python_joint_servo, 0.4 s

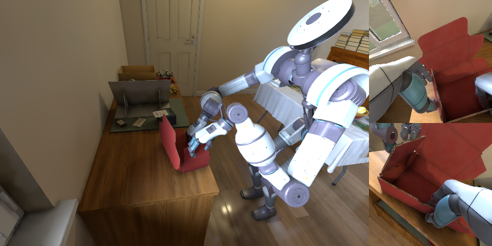R joints 74 33 -59 118 30 -92 57, 654 -26 24, -9 -1 -100, 99 13 -9, 0, tips 22 45 153, 33 62 153, 6 64 152. L joints 57 21 -21 127 12 -107 46, 685 139 140, 9 -15 -98, -96 -26 -5, 56, tips 21 -20 153, 30 -96 154, 6 -96 155. Torso joints 401. Base. Camera 926 737 726, -21 -80 -56, -97 23 4
right.servo_j([1.298, 0.574, -1.022, 2.062, 0.522, -1.600, 0.987])
right.gripper.move(0.000)
right.move_thumb(0.022, 0.045, 0.153)
right.move_index(0.033, 0.062, 0.153)
right.move_middle(0.006, 0.064, 0.152)
left.servo_j([0.997, 0.363, -0.361, 2.210, 0.216, -1.859, 0.809])
left.gripper.move(0.056)
left.move_thumb(0.021, -0.020, 0.153)
left.move_index(0.030, -0.096, 0.154)
left.move_middle(0.006, -0.096, 0.155)
torso.move(0.401)
base.move(0.000, 0.000, 0.000)

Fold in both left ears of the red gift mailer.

right.servo_j([1.289, 0.571, -1.034, 2.048, 0.520, -1.593, 0.982])
right.move_thumb(0.025, 0.076, 0.140)
right.move_index(0.029, 0.046, 0.146)
right.move_middle(0.007, 0.058, 0.149)
left.servo_j([1.021, 0.385, -0.357, 2.216, 0.252, -1.867, 0.785])
left.move_thumb(0.022, -0.019, 0.153)
left.move_middle(0.006, -0.095, 0.155)
torso.move(0.400)
